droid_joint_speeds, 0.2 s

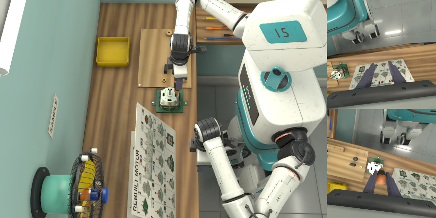R joints 101 49 -82 123 -75 100 -100, 356 -179 227, 0 0 -100, 7 100 0, 31. L joints 109 48 -79 121 -66 104 -111, 339 177 283, 0 0 -100, 16 99 0, 51. Torso joints 371. Base. Camera 526 628 1578, -6 -46 -89, -99 14 -1

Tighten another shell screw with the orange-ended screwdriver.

[-0.03, 0.01, -0.03, 0.01, -0.03, -0.03, -0.59, 0.83, 0.00, 0.00, 0.00, 0.00, 0.00, 0.00, 0.00, 0.60, 0.001, 0.000, 0.000, 0.00]
